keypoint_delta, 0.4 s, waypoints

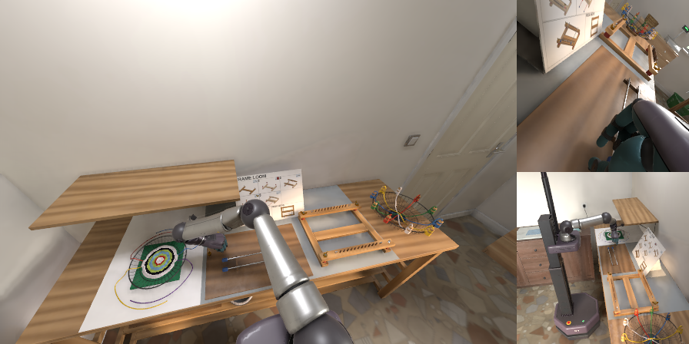R -188 827 461, 10 99 1, 97 -10 23, 6, tips 15 31 124, 15 62 126, 6 43 74, -10 40 66, -21 39 59. Base. Camera 888, 0 60 80, 100 0 0

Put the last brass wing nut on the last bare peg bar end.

R437512480497501504507499496t500500501i500500500m500500499r500500499l500500499 B500500500
